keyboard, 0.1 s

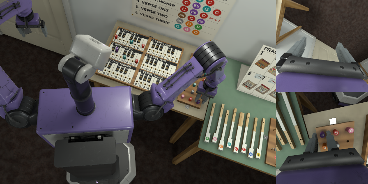R 442 1223 509, -7 98 -20, -94 0 33, 29. L -425 1036 757, 0 100 0, -100 0 -8, 94. Base. Camera 1290, 7 91 41, 100 -8 0

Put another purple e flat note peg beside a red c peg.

R> f5
